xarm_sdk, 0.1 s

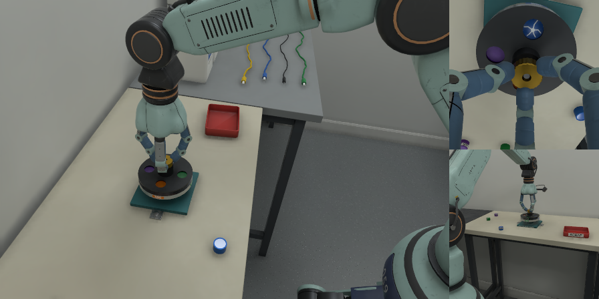R 554 -56 92, 0 0 -100, -95 31 0, 21, tips 0 -18 145, 21 9 146, -12 8 145. Camera 392 411 547, 7 -76 -65, -98 -16 8
arm.set_servo_cartesian([553.7, -55.8, 91.7, -180.0, 0.0, -108.1])
arm.set_gripper_position(126)
arm.move_thumb(0.0, -18.1, 145.2)
arm.move_index(21.0, 8.9, 146.2)
arm.move_middle(-12.2, 8.2, 144.7)

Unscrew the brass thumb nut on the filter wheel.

arm.set_servo_cartesian([553.6, -55.9, 91.7, -180.0, 0.1, -108.2])
arm.set_gripper_position(37)
arm.move_thumb(1.0, 0.9, 134.2)
arm.move_index(-9.0, -10.1, 125.2)
arm.move_middle(9.8, 4.2, 131.8)
